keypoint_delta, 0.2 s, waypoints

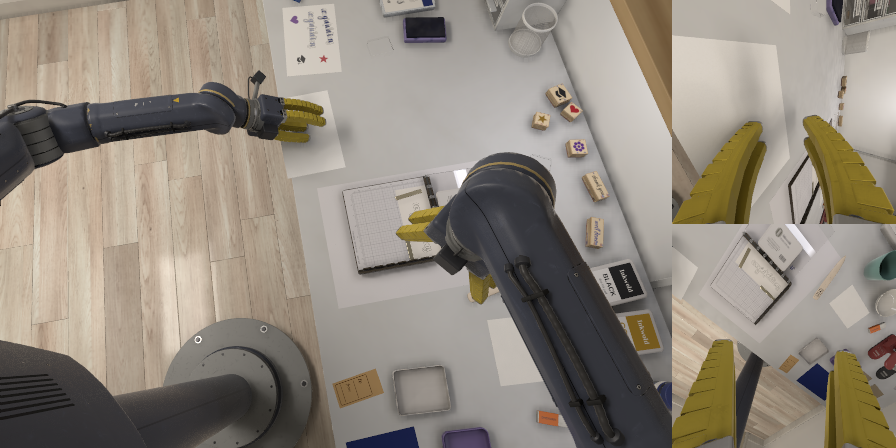R 158 633 136, 0 100 0, 74 0 -67, 110. L -62 903 515, 80 57 17, 56 -82 11, 50. Camera 941, -1 96 29, 100 1 0

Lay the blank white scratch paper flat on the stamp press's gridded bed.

R500500500500500500500500500 L477500489498504492503496495
